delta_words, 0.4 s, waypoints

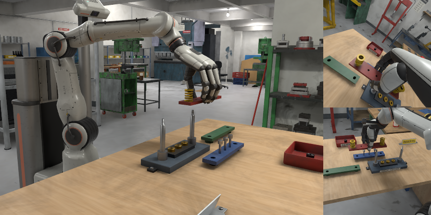R 150 152 1026, 7 100 7, 87 -2 -50, 41, tips 22 35 176, 29 99 178, 5 97 178, -18 94 173, -39 95 155. Base. Camera 1202, 0 19 98, 100 -1 0

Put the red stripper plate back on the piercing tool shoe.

R left 86 down 3 near 114 tipaway 0 close 15t503549481i500470491m501486495r500493498l500500500 B500500500
